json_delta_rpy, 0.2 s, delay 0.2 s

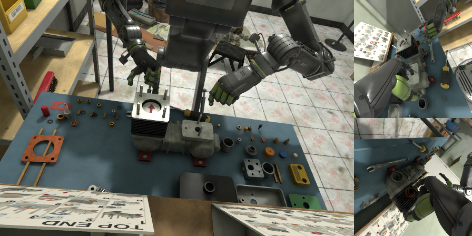R 322 -180 143, 99 -10 -8, 6 92 -39, 49, tips 15 4 123, 15 92 125, 6 44 74, -10 41 66, -21 39 60. L 370 73 182, 0 0 -100, -31 95 0, 39, tips 15 -10 124, 15 -84 125, 7 -43 74, -10 -40 66, -21 -39 60. Base. Camera 892 -154 662, -66 13 -74, -1 98 18

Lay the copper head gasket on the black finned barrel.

{"right": {"position": {"x": 14.3, "y": -45.0, "z": 6.6}, "rotation": {"roll": 7.8, "pitch": 5.5, "yaw": -7.7}, "grip": 0.26, "thumb": {"thumb_x": 0.9, "thumb_y": 7.1, "thumb_z": -5.3}, "index": {"index_x": 0.7, "index_y": -7.6, "index_z": -2.5}}}
